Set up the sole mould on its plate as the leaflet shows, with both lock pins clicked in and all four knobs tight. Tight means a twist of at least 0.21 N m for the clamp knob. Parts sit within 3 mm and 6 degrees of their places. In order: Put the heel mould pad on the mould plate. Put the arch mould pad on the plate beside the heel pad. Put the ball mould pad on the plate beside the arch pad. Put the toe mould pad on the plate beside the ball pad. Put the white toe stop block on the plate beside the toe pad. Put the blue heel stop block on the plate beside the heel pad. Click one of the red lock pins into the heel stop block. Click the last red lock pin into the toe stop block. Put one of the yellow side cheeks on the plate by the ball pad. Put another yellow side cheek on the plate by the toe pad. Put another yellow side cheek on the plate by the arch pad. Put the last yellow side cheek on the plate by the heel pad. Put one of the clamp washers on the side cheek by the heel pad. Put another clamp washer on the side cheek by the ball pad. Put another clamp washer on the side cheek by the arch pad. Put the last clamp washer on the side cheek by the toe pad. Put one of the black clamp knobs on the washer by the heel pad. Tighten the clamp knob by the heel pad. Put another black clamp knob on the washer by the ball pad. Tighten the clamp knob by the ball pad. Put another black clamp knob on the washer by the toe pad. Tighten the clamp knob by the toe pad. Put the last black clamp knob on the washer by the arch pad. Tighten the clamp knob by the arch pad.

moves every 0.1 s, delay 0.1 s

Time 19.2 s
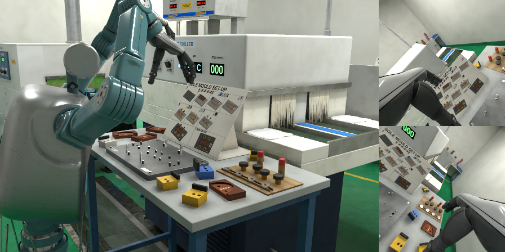C513 R490525510500600500591500541096t515488623i521606624m504606625e464532453 L471501609500600500409500459096t515512623i521394624m504394625e412503637

hold
R499498500 L499498500
R499492499e498493500 L498492499e498493498
R498485499e497485499 L498484499e496486496
R497478499500500499500e496480499 L497478498500500499500e496480495
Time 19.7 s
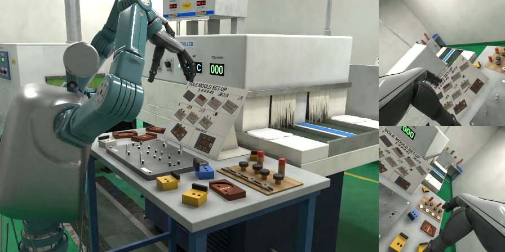C513 R489522509500600500591500541096t515488623i521606624m504606625e463529453 L471498609500600500409500459096t515512623i521394624m504394625e411500636

R498474500e498477502 L498474499e496479491
R500473500e499477504 L500473500e497479488
R500477500e499479502 L501477500e497480490
R500479500e498480501 L500479500e497481493
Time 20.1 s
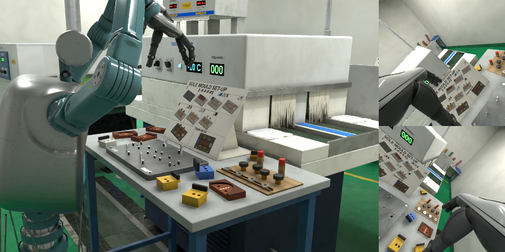C513 R489511509501600500591499541096t515488623i521606624m504606625e462519454 L470487609501600500409500459096t515512623i521394624m504394625e409491631

R500479500e498481501 L500479500e498482494
R500480500e498480500 L500480500e498482494
R501481500e498481500 L501480500e498482494
R501481500e498481500 L501481501e498482495
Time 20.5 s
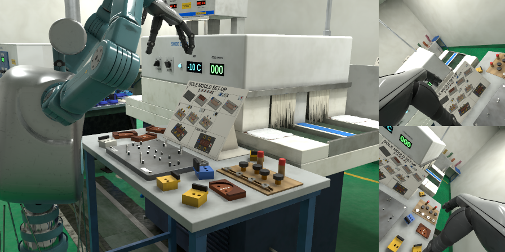C513 R489502509501600500591499541096t515488623i521606624m504606625e461510454 L470478609501600500409501459096t515512623i521394624m504394625e408483628

R501480500e498481501 L501481501e498482495
R501480501e499481502 L501480500e499482493
R501481501e499481501 L501481500e499482493
R501483500e498482500 L502483501e499483495
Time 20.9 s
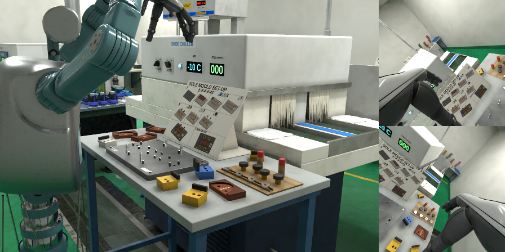C513 R489494509501600500591499541096t515488623i521606624m504606625e461502455 L471470609501600500409501459096t515512623i521394624m504394625e408475626

R501488501e498485498 L502488501e501486501
R502494501500500501500e499491498 L502495501500500501500e502492503
L502500501
hold
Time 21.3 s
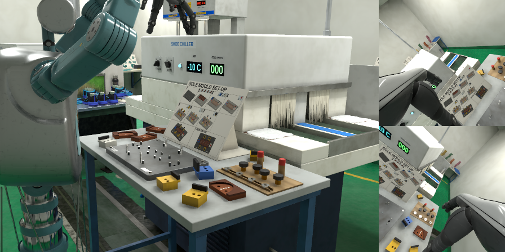C513 R490491510500600500591500541096t515488623i521606624m504606625e460498454 L471467609500600500409500459096t515512623i521394624m504394625e408472626

hold
hold
hold
B502494508
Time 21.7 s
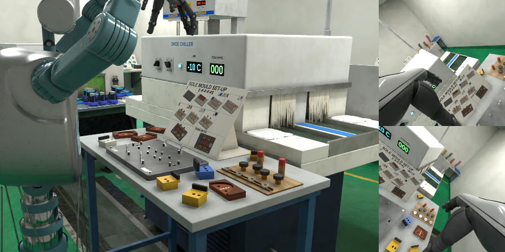C513 R490491510500600500591500541096t515488623i521606624m504606625e460498454 L471467609500600500409500459096t515512623i521394624m504394625e408472626

B505482525
R502501499 B509471541
B512465549
B511466547
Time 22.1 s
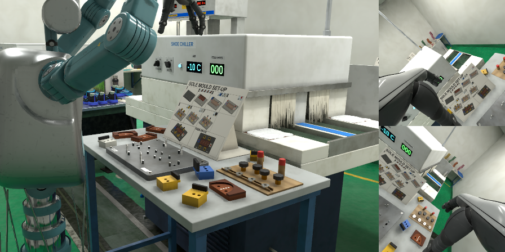C513 R501491514500600500586500550096t515488623i521606624m504606625e478498456 L472467611500600500414500450096t515512623i521394624m504394625e407472622

B508475535
B504489517
hold
hold
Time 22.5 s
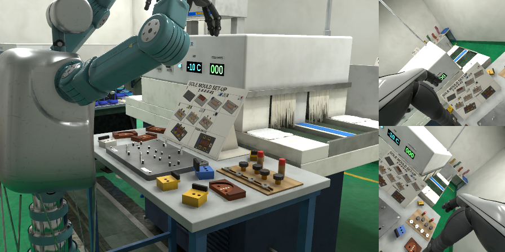C513 R508491518499600500583501556096t515488623i521606624m504606625e489498459 L473467613500600500417500444096t515512623i521394624m504394625e407472619

hold
hold
hold
hold
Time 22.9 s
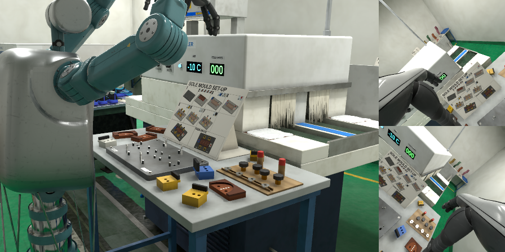C513 R508491518500600500583500556096t515488623i521606624m504606625e488498459 L473467613500600500417500444096t515512623i521394624m504394625e407472619

hold
hold
hold
Lt500503499i500496498m500499499
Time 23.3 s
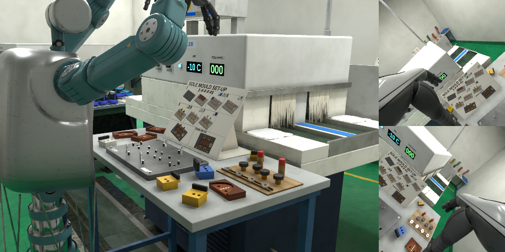C513 R508491518500600500583500556096t515488623i521606624m504606625e488498459 L472467613500600500417500444096t515512623i521394624m504394625e407472619

Lt499510495i500488494m500492496
Lt499517490i500479487m500484490
Lt501520486i500480486m500483488
Lt502515488i500483486m500484487
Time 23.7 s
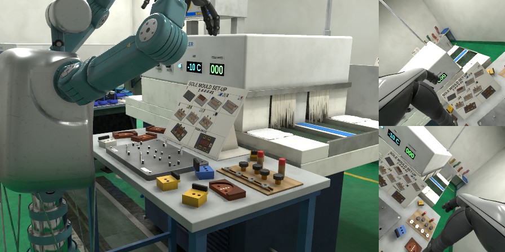C513 R508491518500600500583500556096t515488623i521606624m504606625e488498459 L472467613500600500417500444096t515527615i521378616m504380617e407472619

Lt501509492m500490492
Lt497504496m500493495
Lt497501498m500497498
R500501500 L500501500t500498501i500504503m500502502
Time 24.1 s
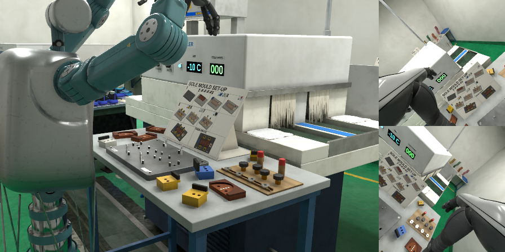C513 R508491518500600500583500556096t515488623i521606624m504606625e488498459 L472467613500600500417500444096t514536607i521370607m504370609e407472619

R502507497 L497508504t501493507i500510508m500509508
R505516493500499500500e495510485 L493517508t501489509i500513510m500512510e492508530
R509526490500497500500e492518478 L489529513t501489508i500505504m500506504e483510543
R511533486500495500500 L485538516500501500500t500494504i500505503m500506503e475512548
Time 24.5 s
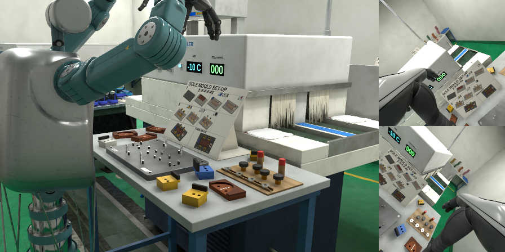C513 R510497516500600500582500557096t515488623i521606624m504606625e487502453 L470474616500600500417500444096t515527615i521381616m504380617e404475630

R513540483500493500500 L483544519500502500500t500499500i500504501m500502500e469513547
R514544482500492500500 L483546520499502500500t500507495i500501501m500501501e464511541
R514545482500491500500 L482547520499502501500t500502499i500501501m500501501e465514536
R514545481500491500500 L481547520499503501500t500497502i500498499m500499500e470520534
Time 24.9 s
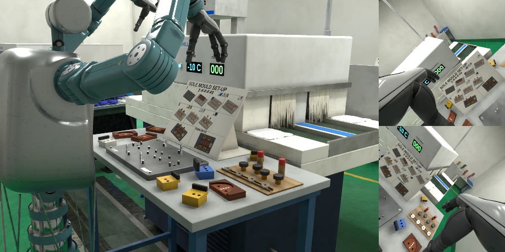C513 R516515509500600500575500566096t515488623i521606624m504606625e481516442 L462493624500600500416501446096t515529613i521382617m504381617e389480648

R515545481500492500500 L482548520t500486506i500507502m500504501e474526532
R515545482500492500500 L482548520500502500500t500500499i500500501m500501501
R514545482500491500500 L482548520500502500500t500499500i500498499m500500501
R514545481501492500500 L482546521500503501500t500491504i500504502m500503501
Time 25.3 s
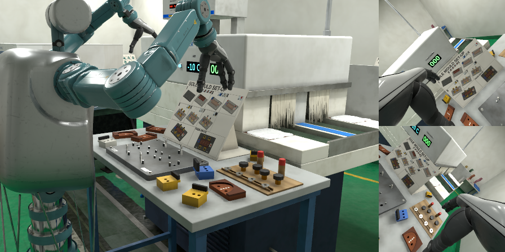C513 R522534501500600499566501576096t515488623i521606624m504606625e473525434 L454514633501600500414501449096t515523616i521384618m504383619e378492660

R514544482501493500500 L482547521t500501500i500499500m500499500
R513542484500494500500 L482547520500502500500i500499500
R509536488500496500500 L482547520500502500500i500497499m500498500
R505529493 L482547520500503500500t500503499
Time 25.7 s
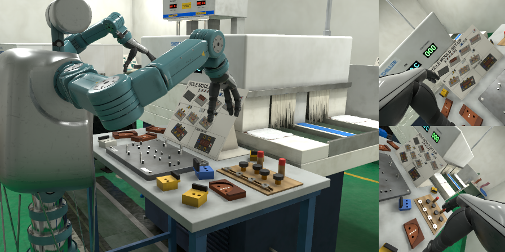C513 R527552494499600500559500581096t515488623i521606624m504606625e466529429 L447534641500600500412500452096t515522617i521383618m504382619e365506668

R502517497 L482548520
R501506499499500499500 L482548521500502500500
L482547521499502501500
R500499500500500500500 L482547520500502500500
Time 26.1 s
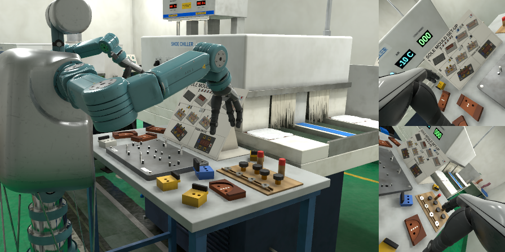C513 R528556494500600500558500581096t515488623i521606624m504606625e464530429 L439554650500600500411500455096t515523617i521383618m504382619e351518670

L482548520500502500500
L482547520500502500500
L482547520500502500500
L482547520500502500500
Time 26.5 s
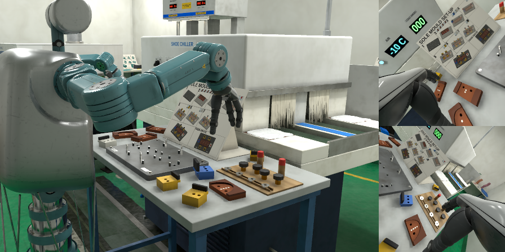C513 R528556494500600500558500581096t515488623i521606624m504606625e464530429 L431574658500600500409500458096t515523617i521383618m504382619e338526667

L484544518
L487539515500501500500
L492530509
L496521505
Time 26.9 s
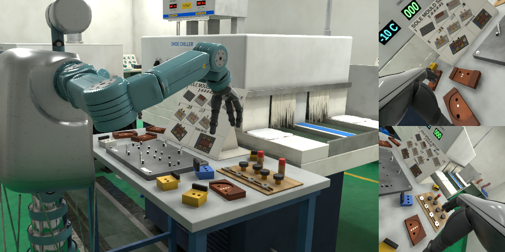C513 R528556494500600500558500581096t515488623i521606624m504606625e464530429 L425591664500600500409500459096t515523617i521383618m504382619e332530665

L499511501
hold
L500500500
hold
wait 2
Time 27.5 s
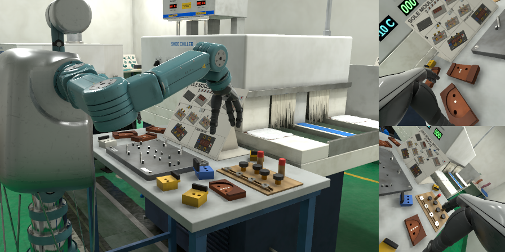C513 R528556494500600500558500581096t515488623i521606624m504606625e464530429 L425594664500600500409500459096t515523617i521383618m504382619e332530665

L500505500
L499510500
L499516499
L500520500
L500521500
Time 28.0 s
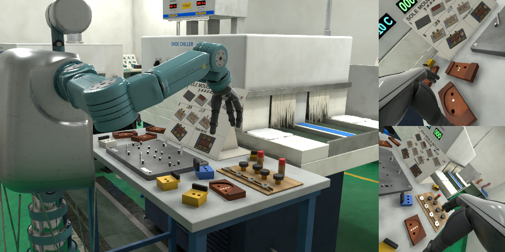C513 R528556494500600500558500581096t515488623i521606624m504606625e464530429 L425598664500600500409500459096t515523617i521383618m504382619e333532665

L500518500t500498501i500503502m500503502
L500513500t500491505i500508505m500509505e504499502
L500508500t500488506i500512507m500513506
L500503500i500512506m500513504
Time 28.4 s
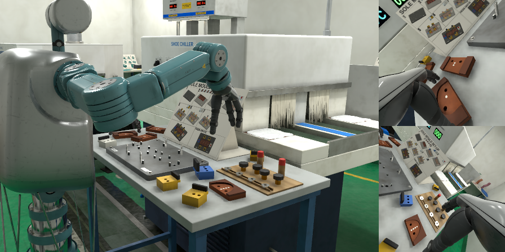C513 R528556494500600500558500581096t515488623i521606624m504606625e464530429 L425605664500600500409500459096t515519620i521388621m504388622e335532666

Lt500495502i500507502m500506501
L499502500i500503501m500497499
Lt501491502i500504501m500498499
Lt501488503i500505502m500500499
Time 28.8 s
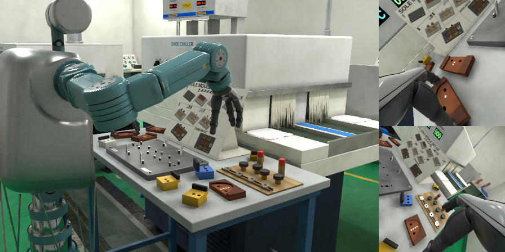C513 R528556494500600500558500581096t515488623i521606624m504606625e464530429 L425606664500600500409500459096t515517621i521391623m504392624e335532666

Li500507502m500502500
L500499500i500509503m500504501
L500492500t500491502i500510503
L501482500
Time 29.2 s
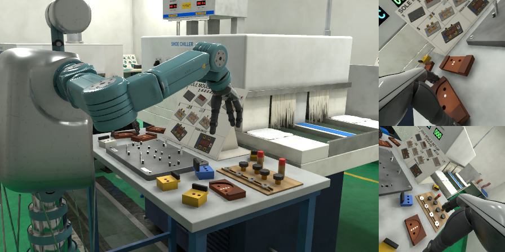C513 R528556494500600500558500581096t515488623i521606624m504606625e464530429 L425605664500600500409500459096t515514622i521391623m504392623e334532666

L502469496
L505463490
L511470476500499500500
L517481463500497500500
